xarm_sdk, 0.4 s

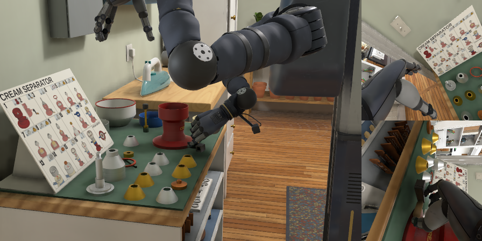R 376 -89 40, 65 -30 -70, 42 91 1, 29, tips 15 15 124, 18 75 125, 7 44 64, -10 41 57, -21 41 52. L 486 274 420, 0 0 -100, -100 0 0, 96, tips 15 12 123, 21 -106 124, 4 -106 125, -13 -107 122, -28 -104 102. Base. Camera 156 1319 517, 18 -95 -27, -98 -19 0
right.set_servo_cartesian([376.4, -88.7, 39.8, 179.4, 45.9, 154.8])
right.set_gripper_position(258)
right.move_thumb(14.7, 15.1, 124.3)
right.move_index(18.3, 74.7, 125.5)
right.move_middle(6.6, 43.8, 63.9)
right.move_ring(-9.6, 41.1, 57.2)
right.move_little(-21.4, 40.6, 51.7)
left.set_servo_cartesian([486.3, 273.7, 419.6, 179.9, 0.2, -89.9])
left.set_gripper_position(850)
left.move_thumb(15.0, 12.0, 123.1)
left.move_index(21.1, -105.7, 124.2)
left.move_middle(4.0, -106.2, 125.3)
left.move_ring(-12.6, -106.9, 121.5)
left.move_little(-28.2, -104.4, 102.2)
base.move(0.0, 0.0, 0.0)

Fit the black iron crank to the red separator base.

right.set_servo_cartesian([346.8, -152.8, 50.6, 180.7, 28.8, 159.3])
right.set_gripper_position(132)
right.move_thumb(19.6, 51.2, 114.3)
right.move_index(19.8, 41.6, 114.1)
right.move_middle(6.5, 45.3, 62.5)
right.move_ring(-10.1, 43.5, 55.5)
right.move_little(-21.5, 41.7, 50.4)
left.set_servo_cartesian([486.0, 272.9, 420.0, 179.9, 0.2, -89.9])
